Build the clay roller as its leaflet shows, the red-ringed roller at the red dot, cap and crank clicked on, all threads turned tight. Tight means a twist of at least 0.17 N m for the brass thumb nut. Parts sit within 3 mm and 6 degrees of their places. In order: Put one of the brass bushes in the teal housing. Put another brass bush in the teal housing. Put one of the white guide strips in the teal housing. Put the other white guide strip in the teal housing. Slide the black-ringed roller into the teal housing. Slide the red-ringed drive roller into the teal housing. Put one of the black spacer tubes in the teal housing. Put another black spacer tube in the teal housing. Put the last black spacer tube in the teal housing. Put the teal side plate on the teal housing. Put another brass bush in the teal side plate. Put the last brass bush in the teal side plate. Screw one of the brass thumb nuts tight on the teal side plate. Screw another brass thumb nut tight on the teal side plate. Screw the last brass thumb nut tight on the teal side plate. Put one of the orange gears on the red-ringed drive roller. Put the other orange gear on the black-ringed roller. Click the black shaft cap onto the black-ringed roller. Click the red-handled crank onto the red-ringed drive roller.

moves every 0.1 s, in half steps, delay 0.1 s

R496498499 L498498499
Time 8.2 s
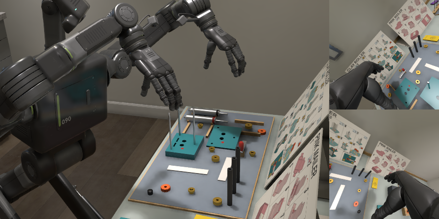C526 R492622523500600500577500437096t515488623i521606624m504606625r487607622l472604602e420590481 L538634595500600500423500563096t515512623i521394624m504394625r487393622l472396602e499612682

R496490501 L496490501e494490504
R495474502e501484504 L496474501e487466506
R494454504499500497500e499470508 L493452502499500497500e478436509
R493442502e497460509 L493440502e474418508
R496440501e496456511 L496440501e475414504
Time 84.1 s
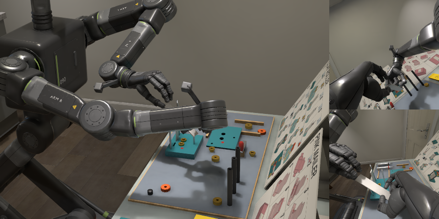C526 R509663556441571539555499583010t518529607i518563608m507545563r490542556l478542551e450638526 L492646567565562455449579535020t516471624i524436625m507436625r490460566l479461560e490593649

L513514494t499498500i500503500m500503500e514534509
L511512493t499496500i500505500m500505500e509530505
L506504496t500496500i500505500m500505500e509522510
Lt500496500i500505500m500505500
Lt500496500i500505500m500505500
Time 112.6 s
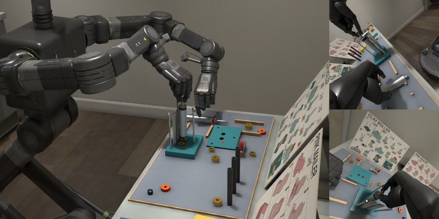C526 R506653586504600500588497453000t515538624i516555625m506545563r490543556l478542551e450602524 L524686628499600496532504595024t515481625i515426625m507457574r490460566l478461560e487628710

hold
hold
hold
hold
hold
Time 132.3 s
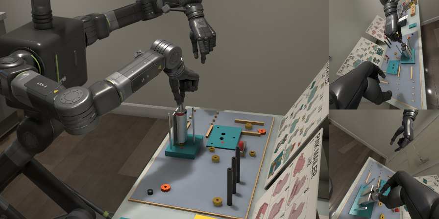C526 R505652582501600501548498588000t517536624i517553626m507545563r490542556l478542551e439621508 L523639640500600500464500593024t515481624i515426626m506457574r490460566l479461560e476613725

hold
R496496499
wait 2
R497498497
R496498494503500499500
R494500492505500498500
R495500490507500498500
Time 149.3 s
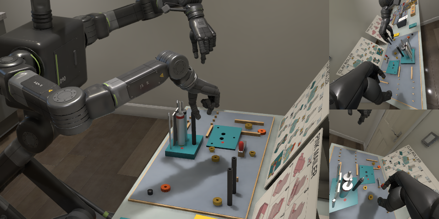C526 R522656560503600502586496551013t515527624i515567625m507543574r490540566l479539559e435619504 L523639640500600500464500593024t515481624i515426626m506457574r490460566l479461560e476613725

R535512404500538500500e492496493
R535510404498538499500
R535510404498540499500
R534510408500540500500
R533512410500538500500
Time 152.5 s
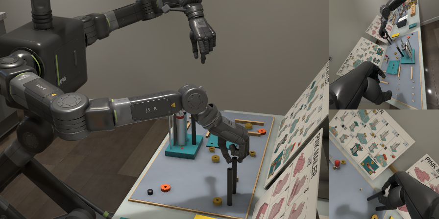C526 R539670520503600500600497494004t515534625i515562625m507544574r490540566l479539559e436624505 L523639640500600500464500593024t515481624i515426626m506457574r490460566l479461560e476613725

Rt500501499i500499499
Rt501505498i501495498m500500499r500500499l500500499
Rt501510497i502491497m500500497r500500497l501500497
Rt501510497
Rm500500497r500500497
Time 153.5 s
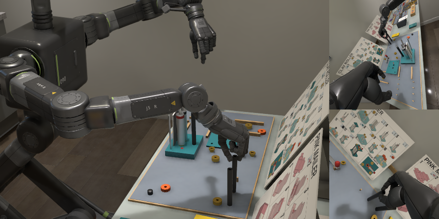C526 R539668520503600500600497494001t515536624i516560625m507544568r491540560l479539554e436622505 L524639640500600500464500593024t515481624i515426626m506457574r490460566l479461560e476613725

R472434531m500500497r500501498l500501498
R458432549
R446432564500502500500
R437440578m500501498r499501498l500501499e478466484
R433442583502504501500e481466487
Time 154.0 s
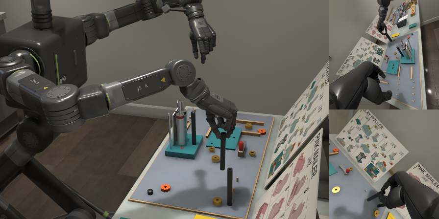C526 R531653530503600499600497493001t515536624i516560625m507544564r491541558l479540552e433616502 L523639640500600500464500593024t515481624i515426626m506457574r490460566l479461560e476613725

R431444584e487462494 L498498499
R431444584502504501500r500502499l500501499
R431444584
R430446586499502502500
R430444586499502502500
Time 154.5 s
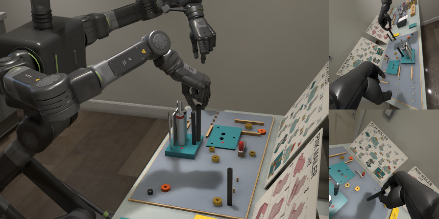C526 R515641549504600500599496490001t515536624i516560625m507545563r490543556l478542551e429608500 L523639640500600500464500593024t515481624i515426626m506457574r490460566l479461560e476613725

R430444586
R432448580502504501500
R438458574e513458524
R447468562e513462524
R458482549499502502500
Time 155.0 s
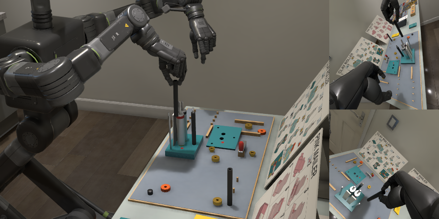C526 R500629568503600500599497488001t515536624i516560625m507545563r490543556l478542551e432600504 L523639640500600500464500593024t515481624i515426626m506457574r490460566l479461560e476613725

R472494531
R484502516
hold
R496502499t502508497
hold
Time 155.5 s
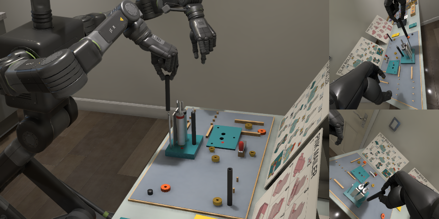C526 R495629574503600499599497487001t515536624i516560625m507545563r490543556l478542551e434596507 L524640640500600500464500593024t515481624i515426626m506457574r490460566l479461560e476613725

hold
hold
hold
hold
hold
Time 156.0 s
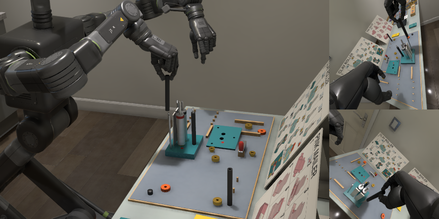C526 R495629574503600500599497487002t516536624i516560625m507545563r490543556l478542551e434596507 L524639640500600500464500593024t515481624i515426626m506457574r490460566l479461560e476613725

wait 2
R498500499
R501500498
R503502497
R503504497
R501508496
R499508497
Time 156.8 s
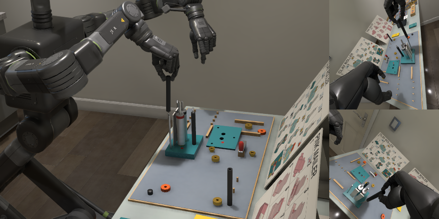C526 R496629573503600500599497487002t516536624i516560625m507545563r490543556l478542551e434597507 L524639640500600500464500593024t515481624i515426626m506457574r490460566l479461560e476613725

R497506497
R496504499
hold
hold
hold
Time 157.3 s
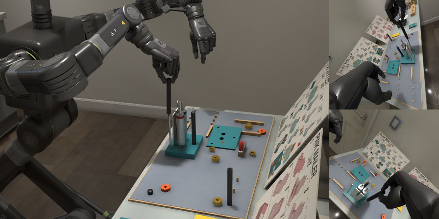C526 R496631573503600500599497487002t516536624i516560625m507545563r490543556l478542551e434598507 L523639640500600500464500593024t515481624i515426626m506457574r490460566l479461560e476613725

hold
hold
R496502499501500498500
R494508500499500496500
R489518501498500493500
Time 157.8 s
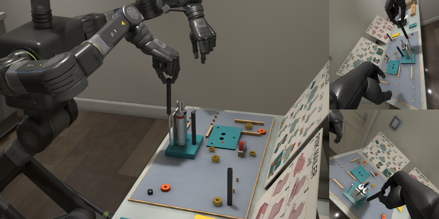C526 R496632573503600500599497487002t516536624i516560625m507545563r490543556l478542551e434598507 L524639640500600500464500593024t515481624i515426626m506457574r490460566l479461560e476613725

R487530500499500491500
R490556499
R494578498499500496500
R496596499
R498598499e506550496
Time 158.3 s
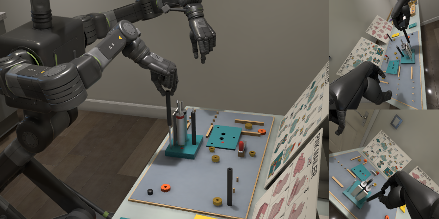C526 R495642574508600499599492487002t516536624i516560625m507545563r490543556l478542551e434604505 L523639640500600500464500593024t515481624i515426626m506457574r490460566l479461560e476613725

R496594499t501507498i501490497e502544494
R496584499
R496558499
R496536499
R498512499
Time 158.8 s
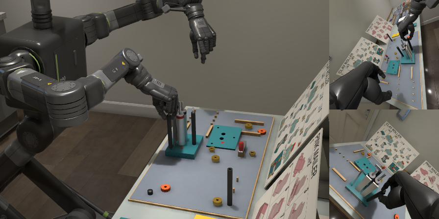C526 R494663573508600499599492487002t516535624i516560625m507545563r490543556l478542551e435614504 L524639640500600500464500593024t515481624i515426626m506457574r490460566l479461560e476613725

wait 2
Rt501506498i501494498
R498496499t500502499i500498499
Rt500499500i500501500
Rt500499500i500501500
Rt500498500i500502500
Rt500498500i500502500
Rt500497500i500503500
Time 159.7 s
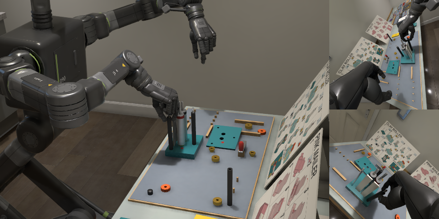C526 R494664574508600499599492487005t516533624i516562625m507545563r490543556l478542551e435615504 L524639640500600500464500593024t515481624i515426626m506457574r490460566l479461560e476613725

Rt500497500m500500502r500499502l500499501
Rt499497500i499502500m500498507r500498506l501498505
R496494499t499496500i499502500m500498508r500499504l500498504
R496486499i499502500m500499506r500497504l501498504
R499468496m499500505r500498504l500499504
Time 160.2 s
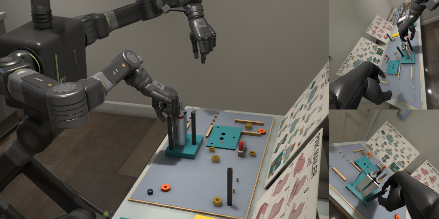C526 R494664574508600499599492487010t515529624i515565625m507543569r490541560l478540554e435615504 L524639640500600500464500593024t515481624i515426626m506457574r490460566l479461560e476613725

R504446489m499500502
R514438471497500501500m500500502l500501503
R529448447495500502500m500501502r500500502l501500502
R544472422492502504500e476484483
R554494406490502503500r500501501e473492480
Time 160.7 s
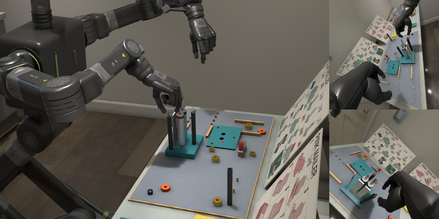C526 R497654569507600497599492488013t515527624i515567625m506543573r490539564l478539559e433610502 L523639640500600500464500593024t515481624i515426626m506457574r490460566l479461560e476613725

R556510399490502503500r500501501
R557514397489502502500
R557516397490502503500
R559514396489502502500
R559514396490502503500
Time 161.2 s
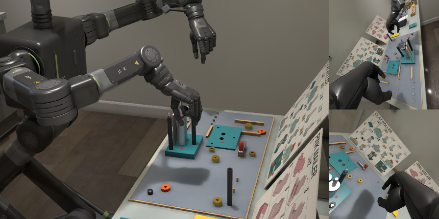C526 R511655546504599489599495487013t515527624i515567625m506544574r490540566l479539560e428611499 L524639640500600500464500593024t515481624i515426626m506457574r490460566l479461560e476613725

R558514399489502502500e507502505
R558514399489500501500
R559514398489500501500
R556514401491502501500
R551516408490502503500
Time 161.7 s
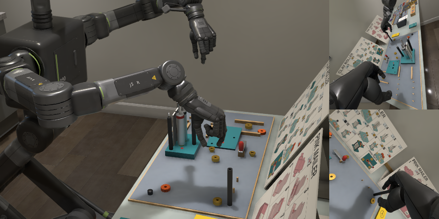C526 R526659522501598481599496486013t515527624i515567625m506544574r490540566l479539560e429612499 L524639640500600500464500593024t515481624i515426626m506457574r490460566l479461560e476613725

R542516428491502501500
R527512452
R512506477
R503502492498500499500
hold
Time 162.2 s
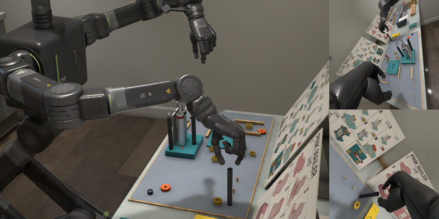C526 R535663506500597476599497485013t515527624i515567625m506544574r490540566l479539560e434615503 L524639640500600500464500593024t515481624i515426626m506457574r490460566l479461560e476613725

hold
hold
R498498499
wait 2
R497510501
R497522503
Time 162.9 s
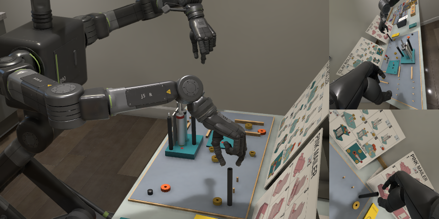C526 R535663506500597475599497485013t515527624i515567625m506544574r490540566l479539560e434615503 L523639640500600500464500593024t515481624i515426626m506457574r490460566l479461560e476613725

R497532501
R497530501t500501500i500498500
R496522499t500504500i500496500
R496510499i500496500
R498500499i500495500
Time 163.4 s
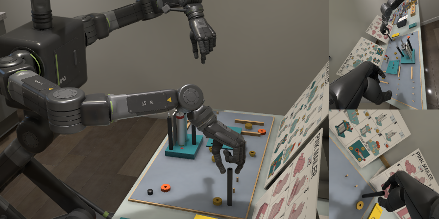C526 R535669507500597475599497485010t515529624i515565625m506544574r490540566l479539560e434618503 L524639640500600500464500593024t515481624i515426626m506457574r490460566l479461560e476613725

Rt500503500i500495500
Ri501495500
R498498499t500503500i501495500
Rt500503500i501495500
Rt500502500i500497499
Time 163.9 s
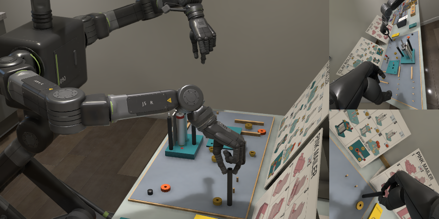C526 R535670507500597475599497485004t515532624i516559626m506544574r490540566l479539560e434619503 L523639640500600500464500593024t515481624i515426626m506457574r490460566l479461560e476613725

Rt501506498i501494497m500500498r500500498l500501498
Rt501510497i501491496m500500497r500500497l500500497
Ri501492497l501500497
R498494499i501491497m500500497r500500497l501500497e502492501
R496490499m500500497r500500497
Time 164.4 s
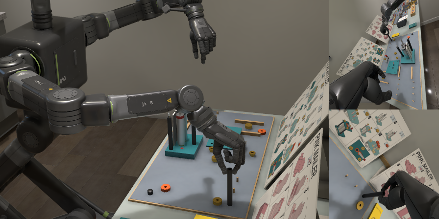C526 R535670507500597475599497485002t515533624i516557625m506544572r490540563l479539557e434619503 L524639640500600500464500593024t515481624i515426626m506457574r490460566l479461560e476613725

R497476503m500500497l500500498
R492462510t501510497m500500497r500500497l500500498
R490444524
R484432541m500500497r500501497l500501498
R476428564
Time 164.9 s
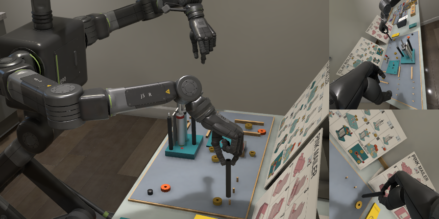C526 R534662509500597475599496485002t515533624i516557625m506544568r491540559l479539554e434615503 L523639640500600500464500593024t515481624i515426626m506457574r490460566l479461560e476613725

R469428582m500500497l500501498e499462504
R465436596m500500497r499501499e505460510
R463438601e509458516
R463440606502498501500e512462519
R461440605m500501499r500501499l500501499e516464522
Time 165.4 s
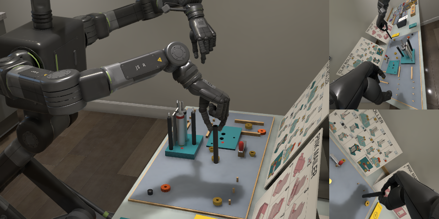C526 R527647530500597475599496485002t515533624i516557625m506544564r490541557l479541552e434606504 L523639640500600500464500593024t515481624i515426626m506457574r490460566l479461560e476613725

R461442605e520464528
R461440605e526460534
R462438603e527456543
R461440605e528456548 L496498499
R461442605
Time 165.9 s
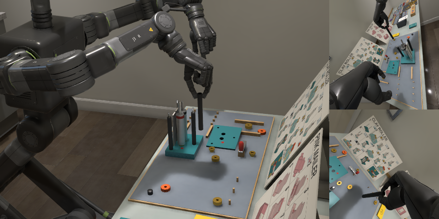C526 R518633554500597476599496486003t515533624i516557625m506545563r490542556l478542551e438597511 L524639640500600500464500593024t515481624i515426626m506457574r490460566l479461560e476613725

R461442605
R461450605
R459462606500498500500
R460486605e526470564
R461504599e527482562
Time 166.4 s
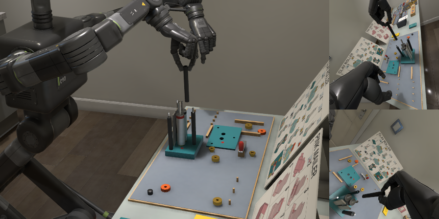C526 R509622579500597476599496487003t515533624i516557625m506545563r490542556l478542551e445588524 L523639640500600500464500593024t515481624i515426626m506457574r490460566l479461560e476613725

R469522582e525492555
R476528564e524506542
R484526541
R488518521
R494510506
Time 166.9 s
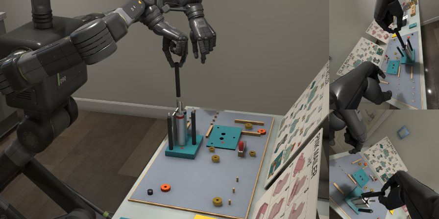C526 R503627596500597476599496487003t515533624i516557625m506545563r490542556l478542551e450586536 L524639640500600500464500593024t515481624i515426626m506457574r490460566l479461560e477613725

R496504501
hold
hold
hold
hold
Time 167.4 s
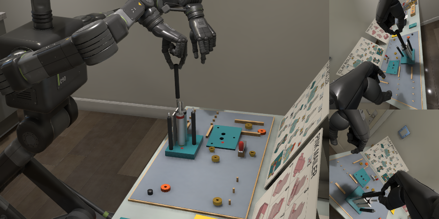C526 R503629596500597476599496487003t515533624i516557625m506545563r490542556l478542551e450587536 L523639640500600500464500593024t515481624i515426626m506457574r490460566l479461560e477613725

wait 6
R497498497
hold
hold
hold
hold
R496500499t502510497i501492498r500501499
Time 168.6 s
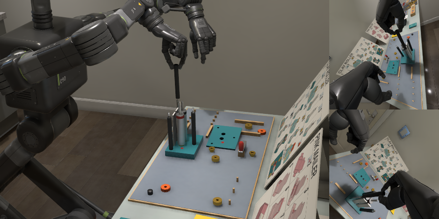C526 R503629596500597476599496487003t515533624i516557625m506545563r490542556l478542551e450587536 L523639640500600500464500593024t515481624i515426626m506457574r490460566l479461560e477613725

R494502498
R494506498
R496506499
R496508499
hold
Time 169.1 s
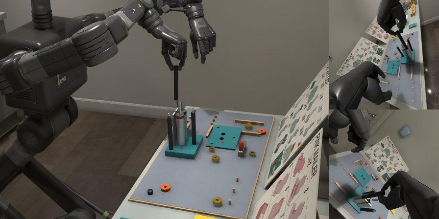C526 R502630596500597476599496487003t516534624i516558626m506545563r490543556l478542551e450588536 L523639640500600500464500593024t515481624i515426626m506457574r490460566l479461560e477613725

R496504499
hold
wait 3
Rt501508498i502490497
hold
hold
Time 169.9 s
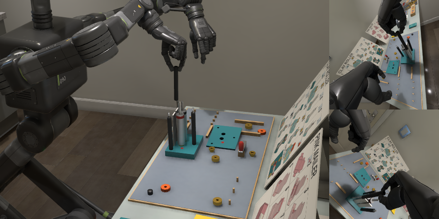C526 R502631596500597476599496487003t516534624i516558626m506545563r490543556l478542551e451588536 L523639640500600500464500593024t515481624i515426626m506457574r490460566l479461560e477613725

hold
R498498499
R498496499
R496492499
R496492499
R496492499
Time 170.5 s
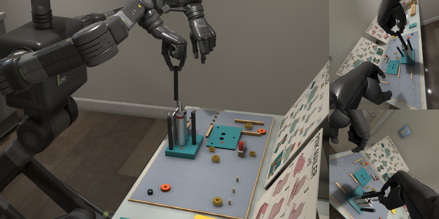C526 R502630596500597476599497487003t516534624i516558626m506545563r490543556l478542551e451588536 L524639640500600500464500593024t515481624i515426626m506457574r490460566l479461560e477613725

R496494499
hold
hold
hold
hold
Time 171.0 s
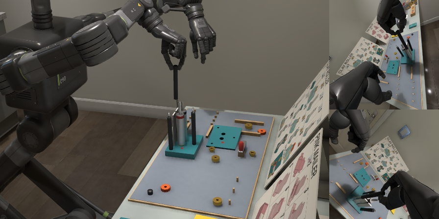C526 R502629596500597476599496487003t516534624i516558626m506545563r490543556l478542551e450588536 L523639640500600500464500593024t515481624i515426626m506457574r490460566l479461560e477613725

R499498497
R501498496
R503498497
R503500497
R503502499
R501504498
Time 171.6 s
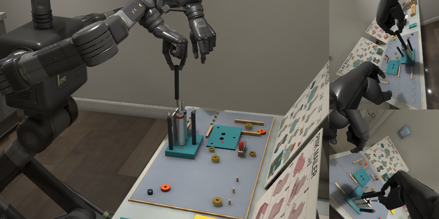C526 R503630596500597476599497487003t516534624i516558626m506545563r490543556l478542551e451588536 L523639640500600500464500593024t515481624i515426626m506457574r490460566l479461560e477613725

R498506499
hold
R496502499
hold
hold
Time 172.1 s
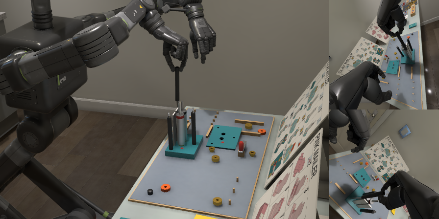C526 R503631596500597476599496487003t516534624i516558626m506545563r490543556l478542551e451588536 L523639640500600500464500593024t515481624i515426626m506457574r490460566l479461560e477613725

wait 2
R496502499
R494510500499500497500
R491522501498500495500
R489538501498500493500
R491560501e509524499
R494582498e511534498
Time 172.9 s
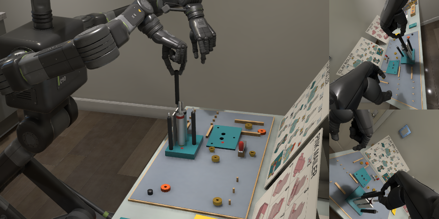C526 R502635596503597475599494487003t516534624i516558626m506545563r490543556l478542551e451590536 L523639640500600500464500593024t515481624i515426626m506457574r490460566l479461560e477613725

R498594499
R498596499
R498590499
R496578499
R496554499
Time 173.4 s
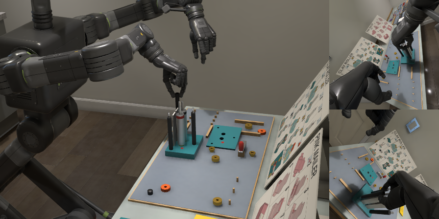C526 R502656596503597475599493487003t516534624i516558626m506545563r490543556l478542551e455600535 L524639640500600500464500593024t515481624i515426626m506457574r490460566l479461560e477613725

R496530499
R498510499
R498502499
hold
hold
